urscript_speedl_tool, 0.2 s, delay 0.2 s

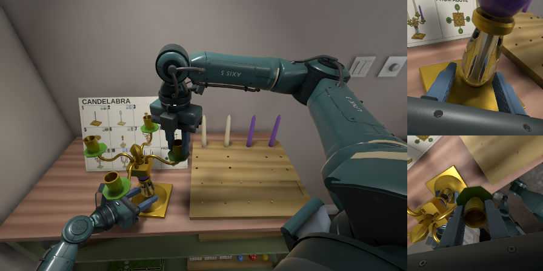R -66 307 357, -4 100 0, 93 4 -36, 30. L -187 520 361, 57 33 75, 79 0 -61, 54. Base. Head -35 37. Camera 565, 0 61 80, 100 0 0

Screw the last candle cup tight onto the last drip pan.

speedl(in_tool([0.002, -0.001, 0.002, 0.02, 0.01, 1.61]), a=5) # right
rq_move(252) # right
speedl(in_tool([0.000, 0.000, 0.000, 0.00, 0.00, 0.00]), a=5) # left
rq_move(129) # left
set_base([0.000, 0.000, 0.00])
set_head([0.00, 0.00])
